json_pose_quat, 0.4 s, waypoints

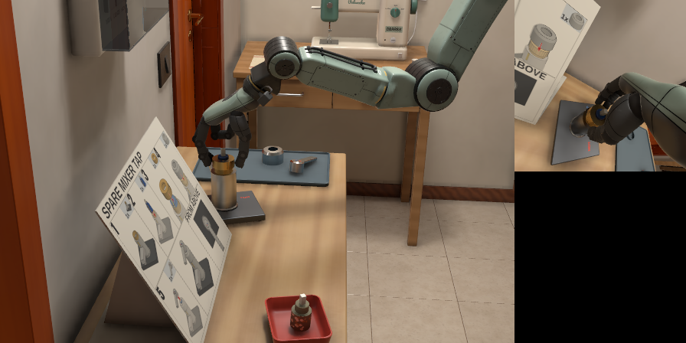R 602 354 133, 0 -1 -100, 98 18 0, 51, tips 19 21 149, 31 91 150, 8 91 149, -13 48 79. Base. Camera -116 1730 790, 38 -83 -41, -91 -42 0
{"arm": {"position": [0.602, 0.354, 0.133], "rotation": [0.003, 0.641, 0.768, -0.003], "gripper": 0.051, "thumb": [0.019, 0.021, 0.149], "index": [0.031, 0.091, 0.150], "middle": [0.008, 0.091, 0.149], "ring": [-0.013, 0.048, 0.079]}, "base": [0.000, 0.000, 0.000]}

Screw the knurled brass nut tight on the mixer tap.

{"arm": {"position": [0.603, 0.355, 0.134], "rotation": [0.001, 0.417, 0.909, 0.002], "thumb": [0.020, 0.021, 0.149], "middle": [0.008, 0.090, 0.149]}}
